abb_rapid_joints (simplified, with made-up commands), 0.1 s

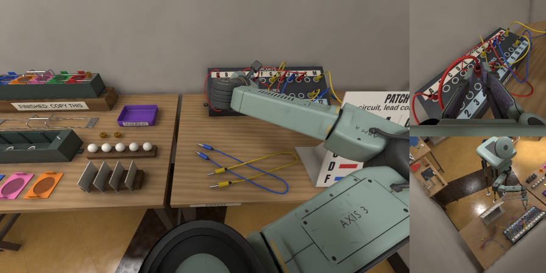R joints 75 107 -85 126 -148 86 118, 791 -209 1018, 77 -58 -27, -64 -67 -37, 15. Torso joints 582. Base. Head -2 47. Camera 236 -3 1312, 68 -2 -73, -3 -100 0
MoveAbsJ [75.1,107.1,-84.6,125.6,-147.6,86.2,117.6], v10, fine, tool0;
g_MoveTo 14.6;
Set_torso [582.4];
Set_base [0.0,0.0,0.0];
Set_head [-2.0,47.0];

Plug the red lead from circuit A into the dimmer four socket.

MoveAbsJ [75.0,106.8,-85.0,125.5,-148.0,86.1,117.7], v20, fine, tool0;
g_MoveTo 0.2;
Set_base [0.1,0.0,0.0];
